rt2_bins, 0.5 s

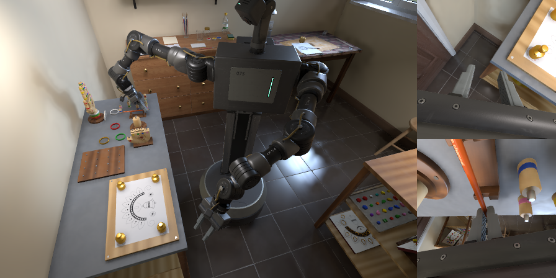R -78 -641 49, 7 52 -85, -92 -29 -25, 5. L 682 -160 99, 42 -42 -80, -71 -70 0, 42. Base. Camera 989 -110 883, -71 -7 -70, -12 99 1

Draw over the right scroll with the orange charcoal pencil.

0 171 142 188 110 102 145 255 128 128 128 128 128 128 157 128 128 128
